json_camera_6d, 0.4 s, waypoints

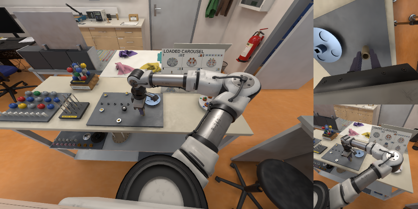R -85 36 619, 0 66 75, -11 75 -65, 24. Base. Camera 544, 0 -66 -75
{"arm": {"position": [-0.085, 0.036, 0.619], "rotation": [0.993, 0.084, -0.077, -0.114, 0.747, -0.655], "gripper": 0.024}, "base": [0.000, 0.000, 0.000]}

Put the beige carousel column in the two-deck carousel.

{"arm": {"position": [-0.085, 0.031, 0.614], "rotation": [0.992, 0.091, -0.082, -0.122, 0.747, -0.653], "gripper": 0.000}, "base": [0.000, 0.000, 0.000]}
